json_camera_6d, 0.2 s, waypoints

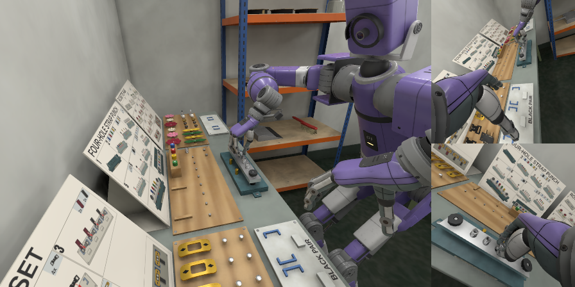R 97 32 835, 3 89 45, -97 13 -20, 6, tips 15 36 124, 24 57 126, 6 58 125, -10 43 56. L 235 123 391, 2 89 45, 75 28 -60, 96, tips 15 12 123, 21 -106 124, 4 -106 125, -13 -107 122. Base. Camera 478, -3 -89 -45
{"right": {"position": [0.097, 0.032, 0.835], "rotation": [0.231, 0.435, -0.870, -0.973, 0.127, -0.195], "gripper": 0.006, "thumb": [0.015, 0.036, 0.124], "index": [0.024, 0.057, 0.126], "middle": [0.006, 0.058, 0.125], "ring": [-0.010, 0.043, 0.056]}, "left": {"position": [0.235, 0.123, 0.391], "rotation": [0.663, -0.354, 0.660, 0.749, 0.284, -0.599], "gripper": 0.096, "thumb": [0.015, 0.012, 0.123], "index": [0.021, -0.106, 0.124], "middle": [0.004, -0.106, 0.125], "ring": [-0.013, -0.107, 0.122]}, "base": [0.000, 0.000, 0.000]}

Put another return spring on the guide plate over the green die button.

{"right": {"position": [0.097, 0.034, 0.836], "rotation": [0.231, 0.420, -0.878, -0.973, 0.117, -0.200], "gripper": 0.000, "thumb": [0.017, 0.045, 0.121], "index": [0.022, 0.051, 0.124], "middle": [0.006, 0.054, 0.123], "ring": [-0.010, 0.042, 0.056]}, "left": {"position": [0.235, 0.123, 0.391], "rotation": [0.663, -0.354, 0.660, 0.749, 0.284, -0.599], "gripper": 0.096, "thumb": [0.015, 0.012, 0.123], "index": [0.021, -0.106, 0.124], "middle": [0.004, -0.106, 0.125], "ring": [-0.013, -0.107, 0.122]}, "base": [0.000, 0.000, 0.000]}
